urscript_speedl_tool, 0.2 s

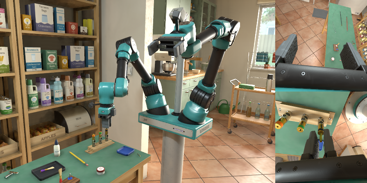R -154 406 1078, 0 100 0, 27 0 96, 14. L 92 7 780, -55 39 -74, -81 -1 59, 94. Camera 518, 1 20 98, 100 -3 0

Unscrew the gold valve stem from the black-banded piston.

speedl(in_tool([0.000, 0.000, 0.000, 0.00, 0.00, 1.94]), a=5) # right
rq_move(216) # right
speedl(in_tool([0.000, 0.000, 0.000, 0.00, 0.00, 0.00]), a=5) # left
rq_move(0) # left
